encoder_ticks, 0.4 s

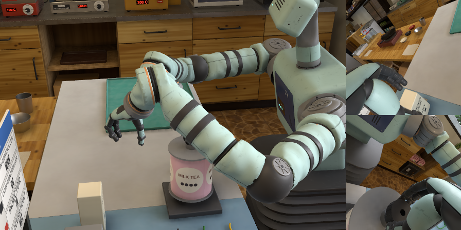R joints 102 6 -45 59 156 -129 -23, 410 145 221, 0 -1 -100, -87 50 0, 37, tips 13 14 105, 18 63 105, 3 64 105. L joints 78 70 -30 90 124 -100 42, 570 254 281, -8 -15 -99, -87 50 0, 50, tips 13 -8 105, 18 -71 106, 4 -70 106. Torso joints 191. Base. Camera 501 1094 776, -4 -89 -46, -100 5 -1
3209,2116,1533,2722,3820,584,1786,37,13,14,105,18,63,105,3,64,105,2932,2841,1710,3071,3459,906,2527,50,13,-8,105,18,-71,106,4,-70,106,191,0,0,2048

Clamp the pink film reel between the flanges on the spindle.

3118,2243,1529,3048,3422,939,2202,23,12,19,104,17,60,105,4,61,105,2931,2838,1710,3069,3457,906,2525,50,13,-8,105,18,-71,106,4,-70,106,192,0,0,2048
